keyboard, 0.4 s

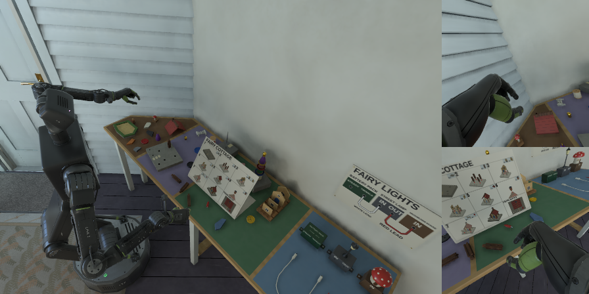R -120 1205 735, -6 72 70, 100 8 0, 19, tips 15 24 124, 15 71 125, 6 44 75, -10 40 66, -22 39 59. L -476 974 1380, 64 74 21, -51 61 -60, 8, tips 15 -30 124, 15 -63 126, 6 -44 74, -10 -40 66, -21 -39 60. Base. Camera 2102, 5 70 71, 100 -7 0

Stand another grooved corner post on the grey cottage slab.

R> d17 f38 w47 i1 q6 l4
